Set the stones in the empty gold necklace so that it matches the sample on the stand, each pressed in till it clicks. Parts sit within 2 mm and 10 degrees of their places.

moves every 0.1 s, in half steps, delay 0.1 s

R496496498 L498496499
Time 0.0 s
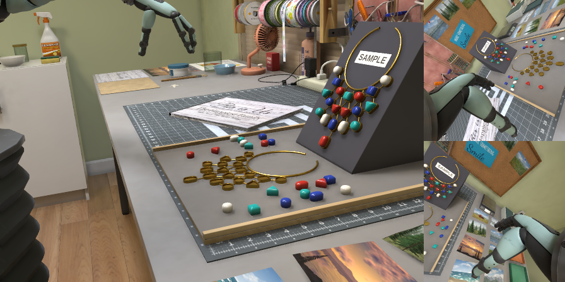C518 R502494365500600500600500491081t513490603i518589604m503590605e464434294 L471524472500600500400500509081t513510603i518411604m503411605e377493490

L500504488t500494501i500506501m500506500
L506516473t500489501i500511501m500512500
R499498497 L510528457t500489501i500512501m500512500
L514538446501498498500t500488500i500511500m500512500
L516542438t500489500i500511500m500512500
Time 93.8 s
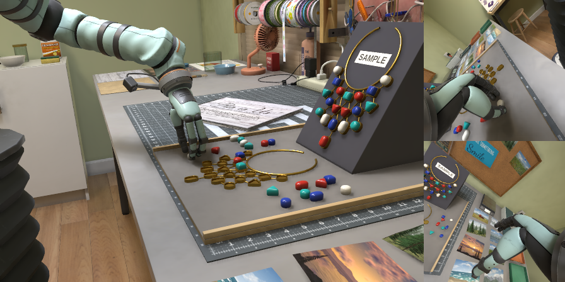C518 R502494365500600500600500491081t513490603i518589604m503590605e464434295 L480569443500600500446500584022t513478605i518443606m503443605e405504491

hold
hold
hold
Lt500494500i500506500m500505500
L496496500
Lt500494500i500506500m500505500
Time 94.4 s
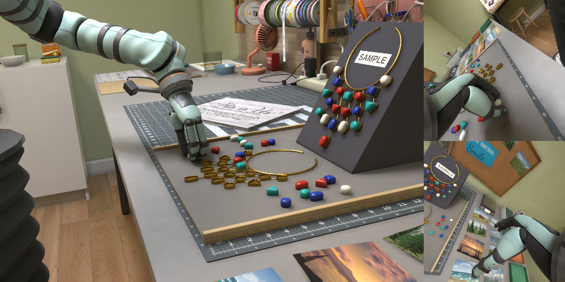C518 R502494365500600500600500491081t513490603i518589604m503590605e464434295 L480570443500600500445500584018t513476605i518445606m503445606e405505490

Lt500494500i500507500m500506500
Lt500495500i500506500m500505500
Lt500499500i500507500m500501500
Lt500496499i500503499m500502499
Lt500492497i500504498m500503498
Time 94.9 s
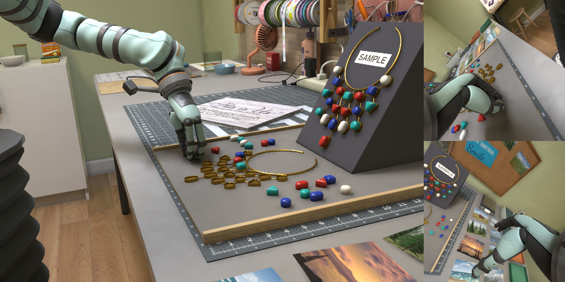C518 R502494365500600500600500491081t513490603i518589604m503590605e464434295 L480569443500600500445500584009t513472605i518452607m503449606e405505490

Lt500493498i500502498
L499494497m500502499
L499486497
L496478498
L504474500500502500500
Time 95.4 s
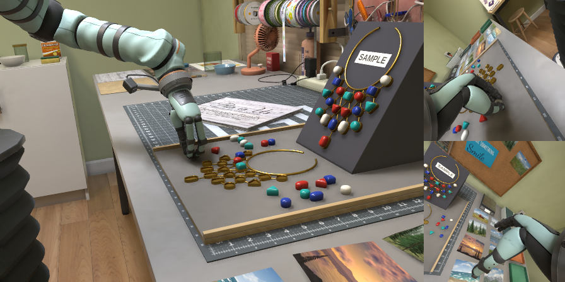C518 R502494365500600500600500491081t513490603i518589604m503590605e464434295 L480568443500600500445500584008t513471605i518452606m503449606e405504490

L519470499
L542474498500504500500
L572480501500508500500
L589492501500510500500
L587504500500510500500
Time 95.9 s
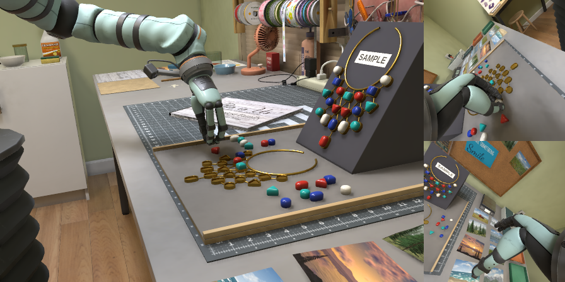C518 R502494365500600500600500491081t513490603i518589604m503590605e464434295 L493563444500600500449500586008t513471605i518452606m503449606e414503490

L571508500501508498500i499503499m500503499
L547508498501506498500
L523504499
L507500499t501494498
L500500500501500498500
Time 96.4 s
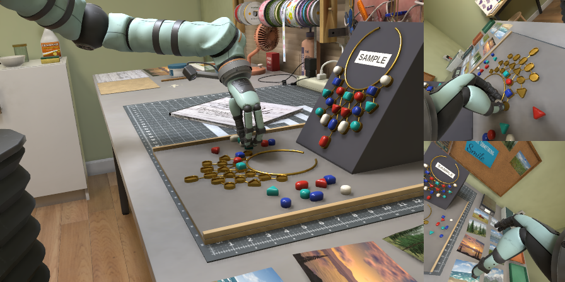C518 R502494365500600500600500491081t513490603i518589604m503590605e464434295 L507565444500600500455500589007t513471605i518452605m503449606e429510483

L498498499
hold
hold
L494500499
L488506500
L491508500
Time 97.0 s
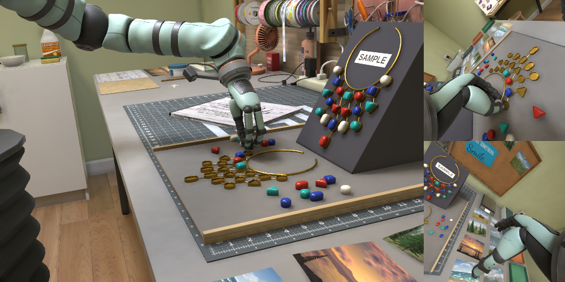C518 R502494365500600500600500491081t513490603i518589604m503590605e464434295 L507566444500600500455500589007t513471605i518452606m503449606e429510483

L496506498
L499506497t499495499
L499506497
L498502499
hold
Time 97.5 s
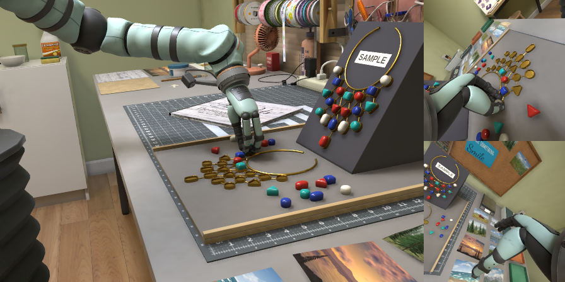C518 R502494365500600500600500491081t513490603i518589604m503590605e464434295 L507569444500600500455500589008t513471605i517452605m503450605e429512483

hold
hold
Lt500497499i500501500m500501500
L498498499t500499500i500501500m500501500
Lt500501500i500499500m500499500
L498496499t500502500i500498500m500498500
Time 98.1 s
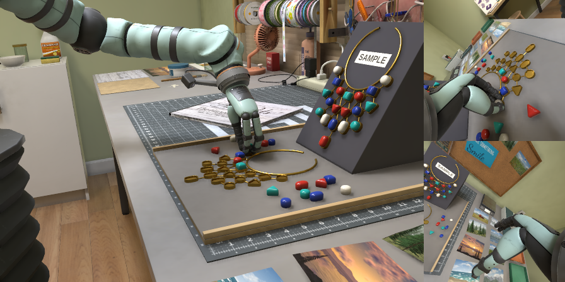C518 R502494365500600500600500491081t513490603i518589604m503590605e464434295 L507569444500600500455500589008t513472605i518452606m503450605e429512483

Lt500502500i500497500m500497500
L498494499t500503500i500497500m500496500
L498490499i500496500
L496488498t500501500m501500500
L498490499t500500499
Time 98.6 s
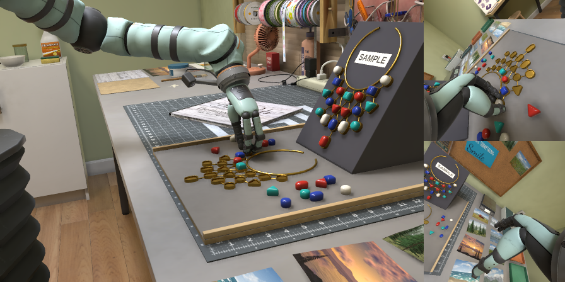C518 R502494365500600500600500491081t513490603i518589604m503590605e464434295 L507568444500600500455500589015t512475605i518449606m503446605e429511483

L502494501t500499499m500501500
hold
hold
hold
Lt500496500i500506500m500505500
hold
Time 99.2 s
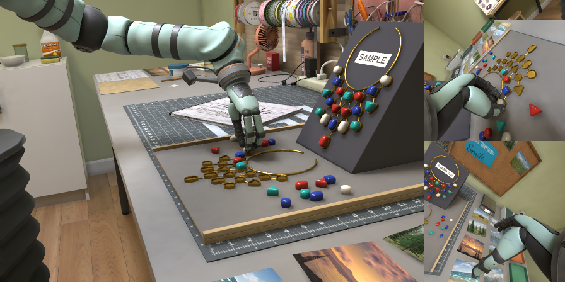C518 R502494365500600500600500491081t513490603i518589604m503590605e464434295 L507567445500600500455500589015t512475604i518447606m503447605e429511483

Lt500496500i500507499m500505500
Lt500496500i500507499m500505500
Lt500496500i500506500m500505500
Lt500498500i500501500m500501500
Lt500497499i500502499m501501499
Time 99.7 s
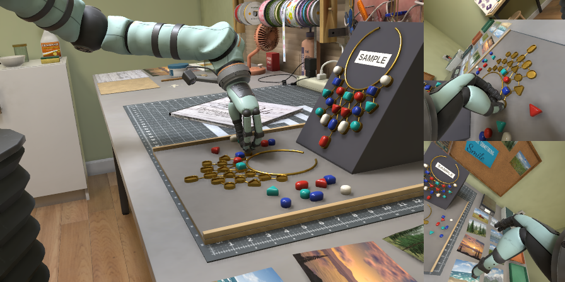C518 R502494365500600500600500491081t513490603i518589604m503590605e464434295 L507567444500600500455500589004t513470605i518454606m503453606e429511483

Lt501494498i499504497m501502498
L498502499i500502498
L498508499i500502498
L498516499
L498522499
